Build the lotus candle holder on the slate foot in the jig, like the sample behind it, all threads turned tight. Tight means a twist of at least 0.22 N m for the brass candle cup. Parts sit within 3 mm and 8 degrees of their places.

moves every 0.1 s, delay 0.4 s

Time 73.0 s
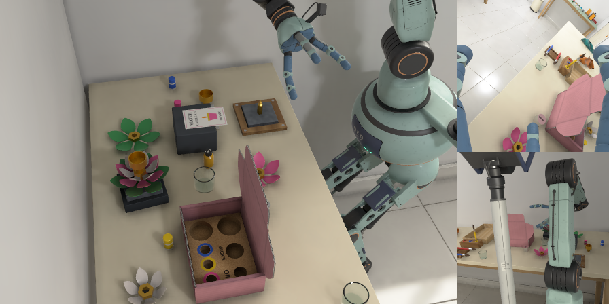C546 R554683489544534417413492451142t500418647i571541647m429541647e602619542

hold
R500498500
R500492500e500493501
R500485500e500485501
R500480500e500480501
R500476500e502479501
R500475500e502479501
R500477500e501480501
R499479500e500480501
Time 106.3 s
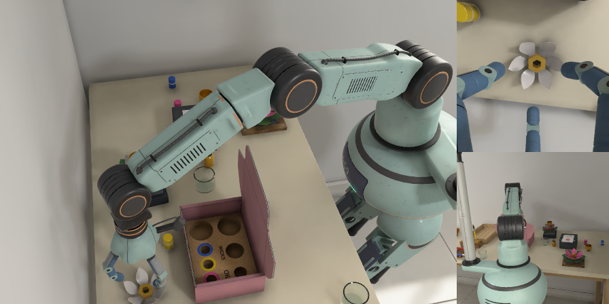C546 R459739390500600500484500401074t500455646i539523646m461523647e529649435

hold
R501508498
R502517497
R501522498
R501522499
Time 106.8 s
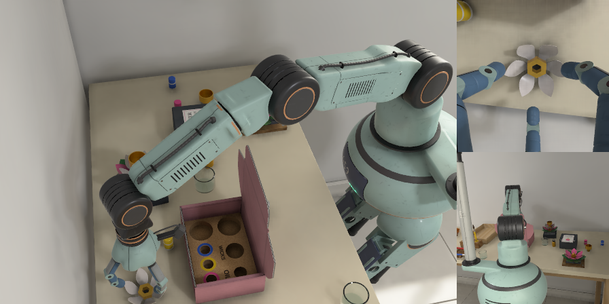C546 R459742390500600500484500401074t500455646i539523646m461523647e529652434

R501519499
R500513499
R500506500
hold
hold
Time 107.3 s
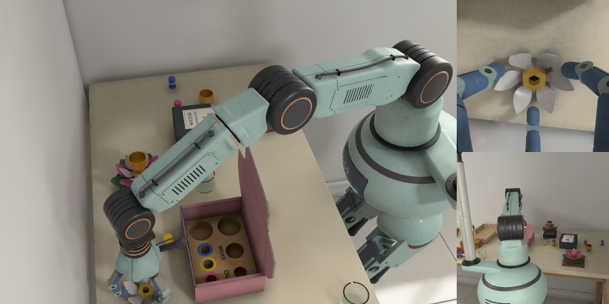C546 R460752389500600500484500401074t500455646i539523646m461523647e528657433

R500500500
Rt500505500i496497500m504497500
hold
Ri496497500m504497500
Rt500499500i500500501m501499500
Rt500503499i496498499m504497499
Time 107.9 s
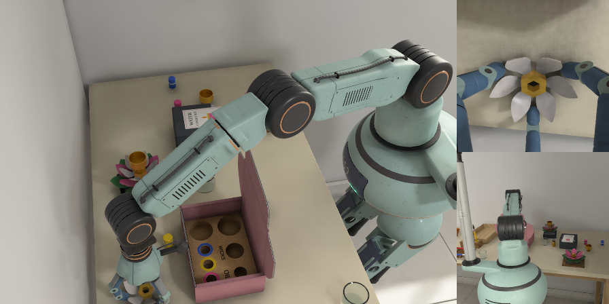C546 R460754389500600500484500401074t500456646i539523646m461523647e527659433

Rt500505500i493496499m507496499
hold
Rt500505500
Rt500505499
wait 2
R500492500
R500481500
R500467502
R501456504
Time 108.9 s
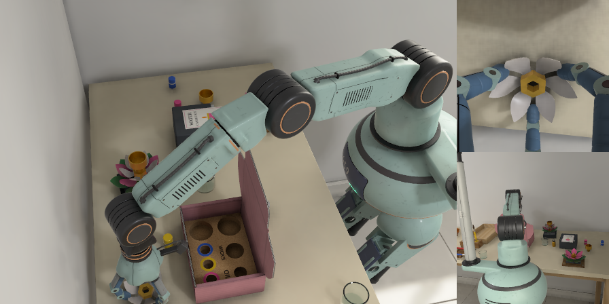C546 R460754389500600500484500401064t500460647i535520647m465520647e527659433

R501450509
R502450514
R502454522500501500500
R503458530
R504464538500502499500
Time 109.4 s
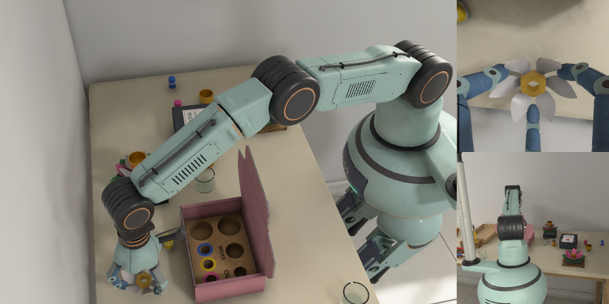C546 R460741390500600500484500401064t500460647i535520647m465520647e529650434

R505472543
R505481548501501500500
R506488551501501500500
R507494552
R507497552500502499500
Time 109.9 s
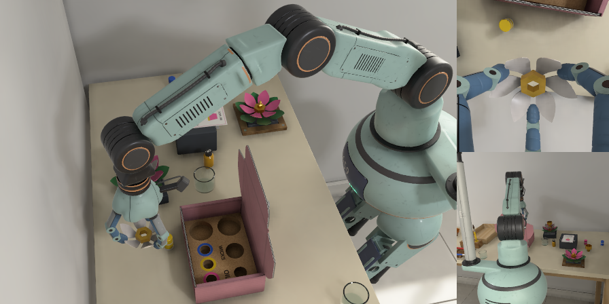C546 R461717404500600499483499402064t500460647i535520647m465520647e534629444

R509499552
R512500552
R515500550501501500500
R517499549501502500500
R520499549
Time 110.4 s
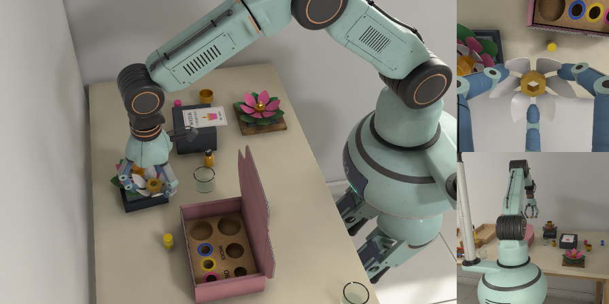C546 R464711431500600499480499402064t500460647i535520647m465520647e540615459

R522499548500501500500
R524499545500502500500
R527500545
R529500544501501499500
R530500543501501499500
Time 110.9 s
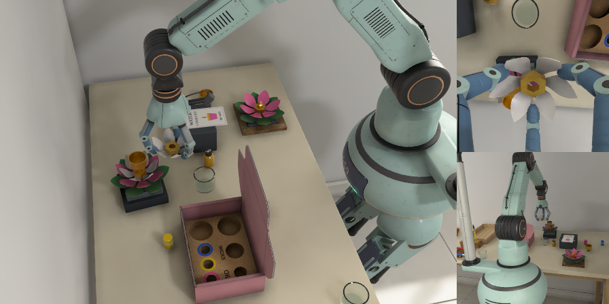C546 R472711459500600500478500403064t500460647i535520647m465520647e547605471

R532499542500502499500
R533499541
R533500541501501500500
R533500541501501500500i495496499m505495499
R533501540500501499500
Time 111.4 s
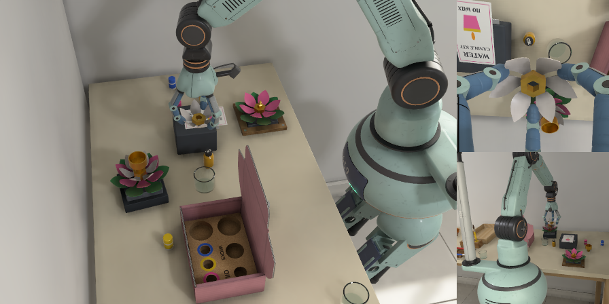C546 R487711484500600500475500403064t500460647i535520647m465520647e557597480

R533503541500502499500
R532507540t500504499m506497499
R532511539501501499500
R530519537501501499500
R527527534501501500500
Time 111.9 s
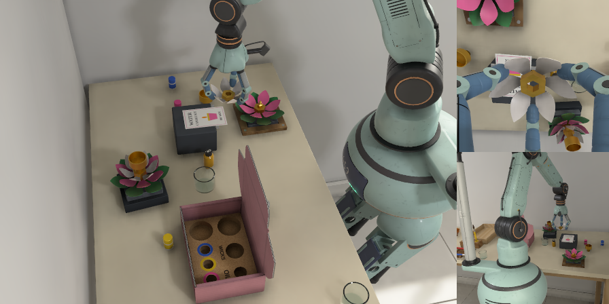C546 R505712507499600499473499404064t500460647i535520647m465520647e567592486

R521536527501501500500
R515542519
R509539511
R504530505
R501522501500500500500
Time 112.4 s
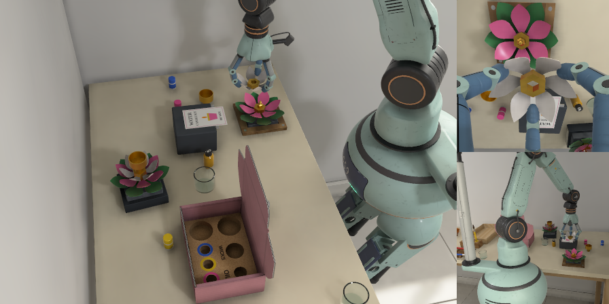C546 R521720528500600500470499404064t500460646i535520647m465520647e568593495

R500515499
R500508500
R500502500
hold
hold
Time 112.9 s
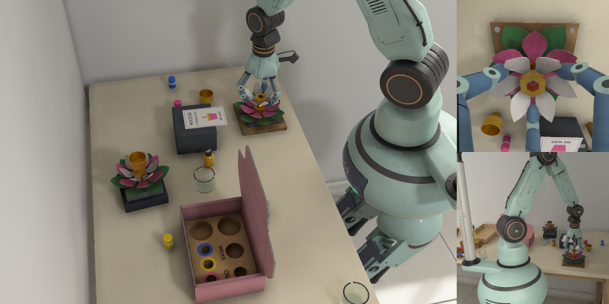C546 R526739534500600500470500405064t500460646i535520647m465520647e558601505

hold
R500500499501501500500i494498499m505496499
R500501499
R500502499500501500500
R500503499
R500504500
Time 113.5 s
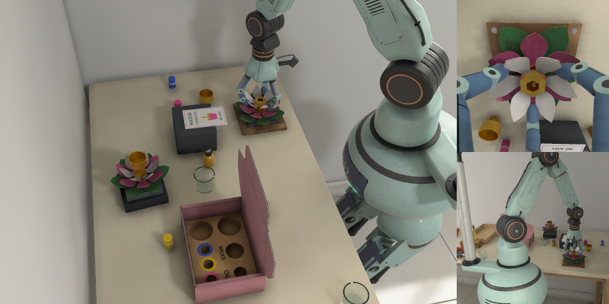C546 R526741534500600500470500405064t500460646i535520647m465520647e556602506

R500504500
R500504500
R500504500t500503499i496497499m504497499
Rt500501500i499499500m501499500
Rt500499500i501501500m499501500
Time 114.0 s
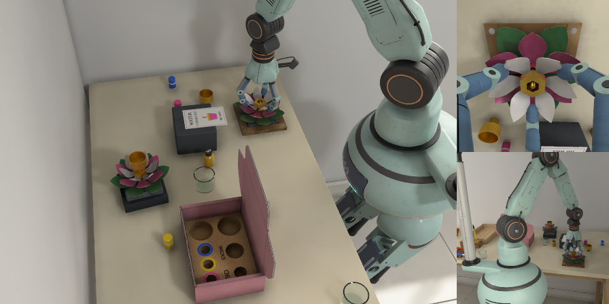C546 R526742534500600500468500405064t500460646i535520647m465520647e555603506

Rt500497500i503502500m497502500
hold
hold
hold
hold
R500491500
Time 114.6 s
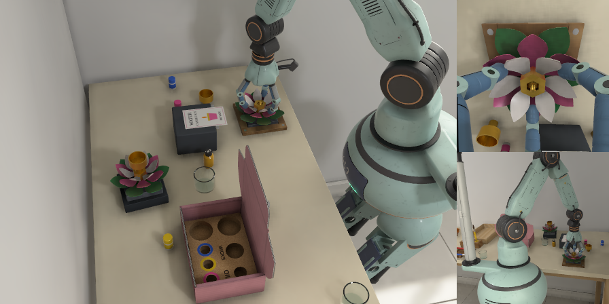C546 R526743534500600500468500405069t500457646i537522647m463521647e554603506

R499481500
R496474501500498499500
R491472504500496499500t500505500i496497500m505498500
R481476507500491500500
R473484510500486500500t500505500i496497500m505498500
R469491511500484500500t500505500i496497500m504497500
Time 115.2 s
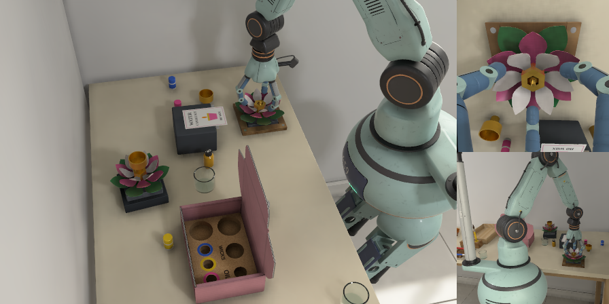C546 R525739534500600501468500405071t500456646i538522647m462522647e557601505

R468496512500483500500t500503500i496498499m504498499
R468499512499483500500t500505499i493496498m507496498
R467501512499483500500t500501500i498499500m502499500
R467502512500483501500t500505499i495497499m505497499
R467504512500483501500t500499501i502501501m498501501
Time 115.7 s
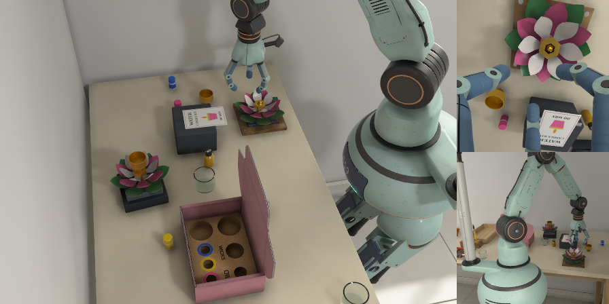C546 R514728538500600501488501401060t500462646i534519647m467519647e558600502

R468508511500483501500
R470512511500485501500
R478515508500490500500
R487516504
R495510502500499501500
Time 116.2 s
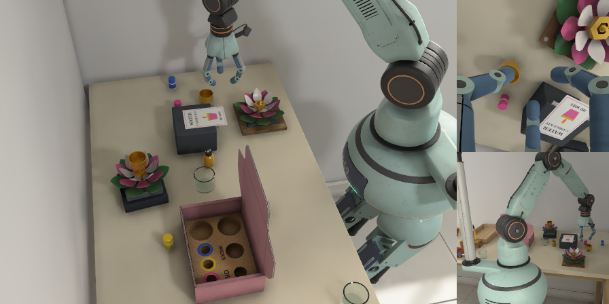C546 R495729544500600500523500403050t500466646i529516646m472517646e547610508

R499503501
hold
hold
R500508501
R500517502
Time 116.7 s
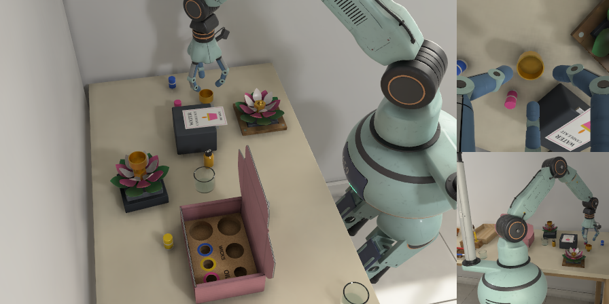C546 R486736547500600500536500407054t500465647i531517646m470518647e541617511

R500523503
R499524502
R500520501
R500513500
R500506500
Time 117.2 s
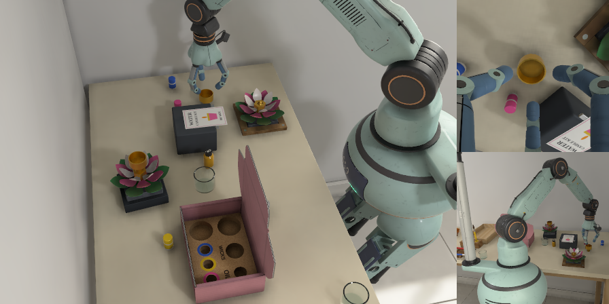C546 R486740548500600500535500407054t500465647i531517646m470518647e540619512

hold
hold
Rt500507500i495497500m505497500
Rt500512500i490494500m510494500
Rt500508500i493496500m507496500
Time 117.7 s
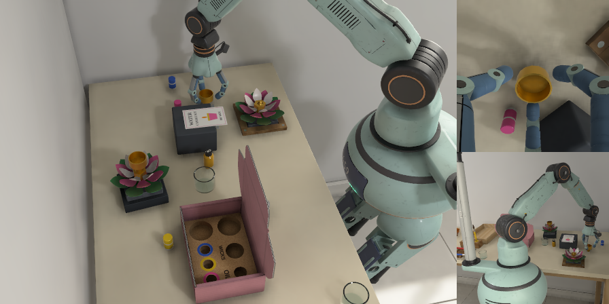C546 R486748548500600500535500406054t500465647i531517646m470518647e537624514

Rt500504498i495497498m506497498
Rt500508496i490494495m510494495
Rt500512495i484491493m515491493
R500498500i485492494
R500490500
R501480500
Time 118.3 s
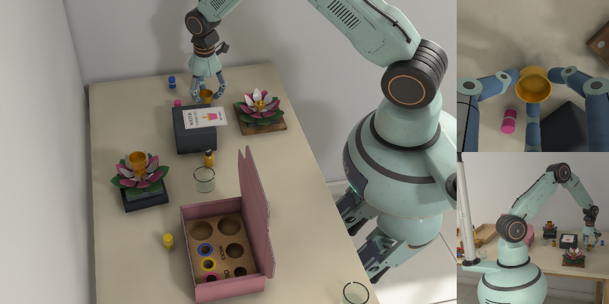C546 R486748548500600500535500406040t500473647i525514647m476514647e537624514

R505467498500498500500
R511458496500496500500
R523459491500495500500
R535467487500494500500
R544480484500494499500
